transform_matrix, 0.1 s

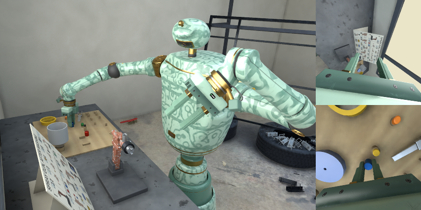R 511 -518 29, 0 0 -100, -71 -71 0, 22. L 439 402 435, 62 -35 -71, 70 -18 70, 52. Base. Camera 805 868 708, -51 -78 -37, -85 53 4
right matrix: 0.706 -0.708 0.002 0.511 -0.708 -0.706 0.000 -0.518 0.001 -0.001 -1.000 0.029; gripper: 0.022
left matrix: 0.370 0.695 0.617 0.439 0.920 -0.179 -0.350 0.402 -0.133 0.696 -0.705 0.435; gripper: 0.052
base: 0.000 0.000 0.000

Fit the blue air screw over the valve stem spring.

right matrix: 0.706 -0.709 0.003 0.511 -0.709 -0.706 0.000 -0.518 0.002 -0.002 -1.000 0.031; gripper: 0.000
left matrix: 0.369 0.695 0.616 0.439 0.920 -0.179 -0.350 0.402 -0.133 0.696 -0.706 0.435
